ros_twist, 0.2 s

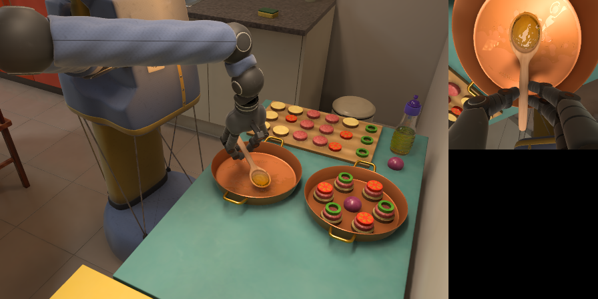R 608 -144 68, -18 23 -96, -51 -85 -12, 12, tips 0 -17 176, 15 17 178, -15 18 177. Base. Camera 1137 -894 729, -51 63 -59, 78 62 0

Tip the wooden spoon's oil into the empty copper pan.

twist: {linear: {x: 0.010, y: -0.027, z: 0.057}, angular: {x: 0.71, y: 0.18, z: 0.00}}
gripper: {position: 0.000}
thumb: {thumb_x: 0.000, thumb_y: 0.000, thumb_z: 0.000}
index: {index_x: 0.000, index_y: 0.000, index_z: 0.000}
middle: {middle_x: 0.000, middle_y: 0.000, middle_z: 0.000}
cmd_vel: {linear: {x: 0.000, y: 0.000}, angular: {z: 0.00}}
